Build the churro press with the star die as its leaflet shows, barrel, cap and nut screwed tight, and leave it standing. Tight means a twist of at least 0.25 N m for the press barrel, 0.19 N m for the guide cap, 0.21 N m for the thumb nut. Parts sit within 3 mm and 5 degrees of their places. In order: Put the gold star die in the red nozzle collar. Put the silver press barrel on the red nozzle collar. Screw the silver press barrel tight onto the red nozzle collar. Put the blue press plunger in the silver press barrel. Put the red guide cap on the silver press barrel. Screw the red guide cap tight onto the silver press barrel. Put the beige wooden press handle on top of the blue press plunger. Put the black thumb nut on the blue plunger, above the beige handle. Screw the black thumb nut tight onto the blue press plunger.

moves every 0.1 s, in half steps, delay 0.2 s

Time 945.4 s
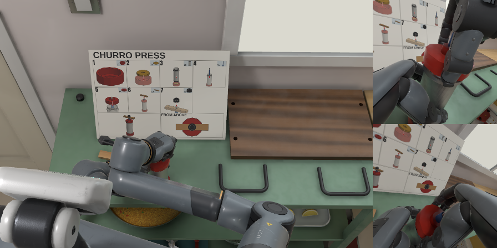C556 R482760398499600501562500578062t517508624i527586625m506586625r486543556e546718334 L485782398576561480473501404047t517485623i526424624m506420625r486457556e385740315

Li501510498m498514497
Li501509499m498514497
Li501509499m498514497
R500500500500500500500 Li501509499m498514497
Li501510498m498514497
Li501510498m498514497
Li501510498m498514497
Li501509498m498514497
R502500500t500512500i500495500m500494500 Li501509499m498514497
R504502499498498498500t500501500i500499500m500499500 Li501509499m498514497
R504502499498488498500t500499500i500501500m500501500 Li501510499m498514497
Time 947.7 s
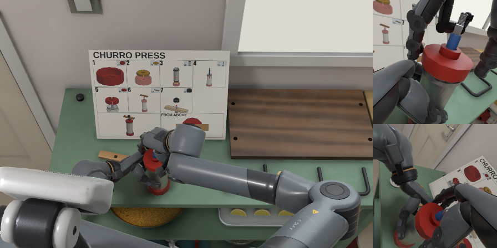C556 R482761398501600499418501557081t516498624i528595625m506595625r487541566e571685335 L484782398576562480473501404046t516485623i526425624m506420624r486457556e385740315

R498496502500430500500 Lt502477496i501509498m498514497
R498498498498422500500e469534521 Lt502478496i501509498m498513497
R497498496498412502500 Lt502479496i501508498m498513497
R497498496498404502500 Li501508499m498513498
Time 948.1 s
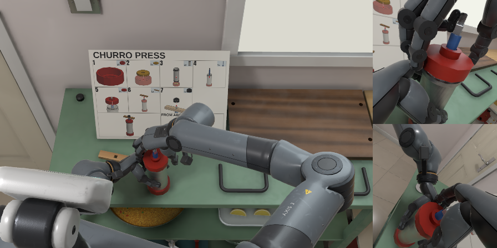C556 R483760399501600500400501507081t516498624i528595625m506595625r487540566e566681341 L484782398576562480473501404046t516485624i526425624m506420624r486457556e385740315

R496496499498400502500 Lt502478496i501509499m498513497
R496498499498400500500 Lt502477496i501509499m498514497
R496498501500400500500e408498545 Li501509499m498514497
R498498500500414500500 Li501509498m498513497
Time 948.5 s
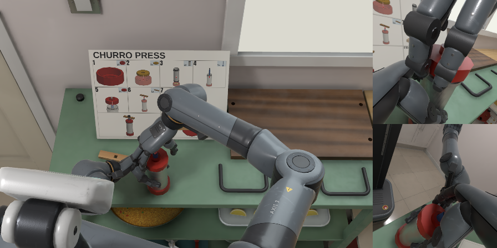C556 R482760398500600500421500439081t516498624i528595625m506595625r487540566e551688349 L484782398576562480473501404046t516485623i526425625m506420625r486457556e385740315

R498498498500434498500 Lt502478496i501509498m498513497
R500500498500460498500 Lt502479496i501508498m498513497
R500498500500484500500 Lt502478496i501508499m498513497
Lt503477496i501509499m498514497
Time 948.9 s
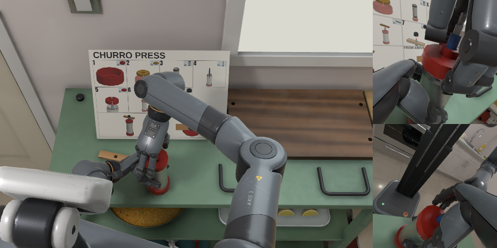C556 R482760398500600500459500409081t516498624i528595625m506595625r487540566e538687355 L484782398576562480473501404047t516485623i526425624m506420625r486457556e385740315

Li501509499m498514497
Rt500501500m500499500 Li501509499m498514497
R498500500t500507500i499494500m500493500 Li501509498m498513497
R498500500500502500500t500511500i499490500m500489500 Lt502478496i501509498m498513497
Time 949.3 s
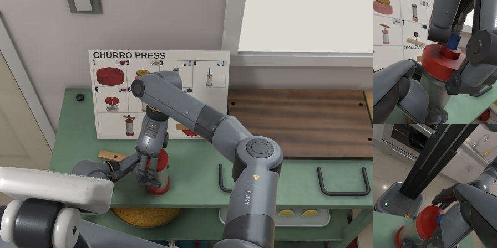C556 R482760398500600500461500408080t516498624i528595625m506595625r487540566e537687355 L484782398576562480473501404046t517485624i526425625m506420625r486457556e385740315

R498500500500504500500t500511500i499490500m500489500 Li501509498m498513497
R500500500500508500500t500501500i500501500m500499500 Li501509499m498513497
R500500500500520500500t501511500i500498500m500495499r500500499 Lt502477496i501509499m498514497
R500500500500534500500t502524498i499491500m500489498r500500497 Li501509499m498514497
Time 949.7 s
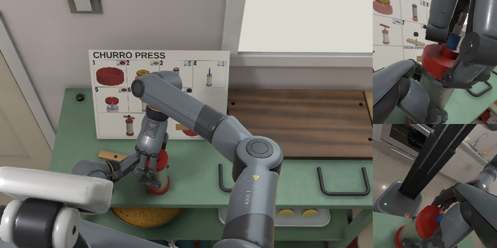C556 R482760398500600500458500409065t516506624i527587625m506587625r487540566e538687355 L484782398576562480473501404046t516485623i526425624m506420625r486457556e385740315

R500500500500550500500t502533495i499485499m500484497e546496484 Li501509498m498513497
R500500500500564500500r500500497 Lt503478496i501509498m498513497
R500500500500572500500t502533494i499483498m500480496r500500497 Li501508498m498513497
R500500500500574500500t503533494e566496467 Li501508499m498513497
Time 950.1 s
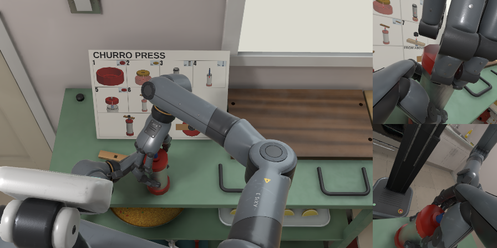C556 R482760398501600500428500430062t516509624i527586625m506587625r487540563e547687351 L484782398576562480473501404046t516485623i526425624m506420625r486457556e385740315

R500500502502572502500r500500497 Lt503477496i501509499m498513497
R500500502502572500500i499484499r500500497 Li501509499m498514497
R502502502500572500500t503532495i499485499m500482497e550478470 Lt502477496i501510499m498514497
R502502502500572500500t503530495i499486499r500501498 Lt502478496i501510498m498514497
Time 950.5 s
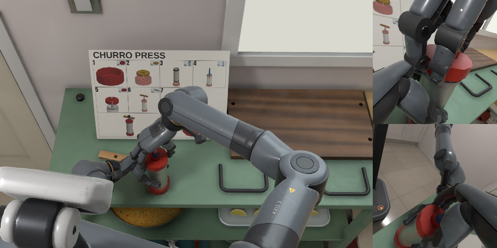C556 R482760398501600500402501478061t516509624i527586625m506587624r487540560e561685344 L484782398576562480473501404046t517485623i526425624m506420625r486457556e385740316

R503502504502572500500t503529496m500483497r500501498 Li501509498m498514497
R502502502502570500500t502527496i499487499m500484497e530486475 Lt502480496i501509498m498514497
R504502499500570500500r500501499e529526465 Li501509499m498513497
R502504500500572500500 Lt502479497i501510499m498514497
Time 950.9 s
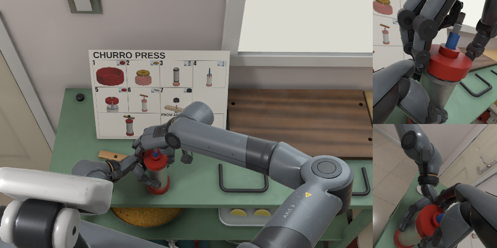C556 R482760399500600500405500532062t517508624i527586625m506587624r487541557e569680339 L484782398576561479473501404046t517485623i526424624m506420625r486457556e385740316

R502504500502574500500 Lt502479496i501510498m498514496
R502502502502574500500 Li501510498m498514496
R503502504500574500500 Li501509499m498514497
R503502504500574498500 Li501509498m498513497
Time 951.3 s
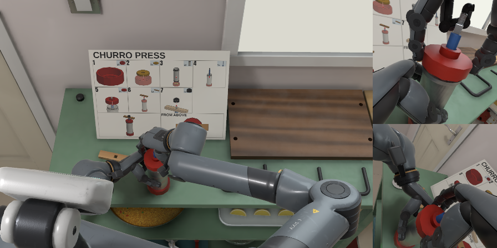C556 R482760398499600500435500576062t517508624i527586625m506587624r487542557e572694331 L485782398576562480473501404046t517485623i526425624m506420624r486457556e385740316

R504502501502574498500 Lt501479496i501509498m498514497
R504502501502574498500 Li501510498m498514497
R502504502500574498500e453546510 Li501510499m498514497
R502504502500574498500 Lt502478496i501511499m498515497
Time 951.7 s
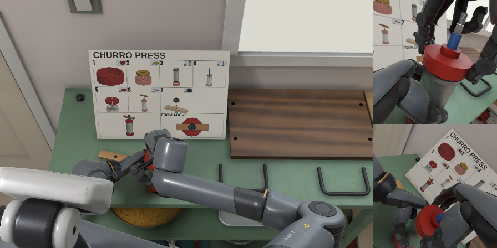C556 R482760398499600500485500599062t517508624i527586625m506587624r487542557e565707329 L485782398576562479473501404046t517484623i526424624m506420625r486457556e385740316

R502504500500574498500 Li501511498m498515496
R502504500500572498500e441526524 Lt502479496i501510498m498515496
R502502500500556498500 Lt503480496i501510498m498515496
R500500500500492500500 L500500500500500500500t503480497i501509499m498515497
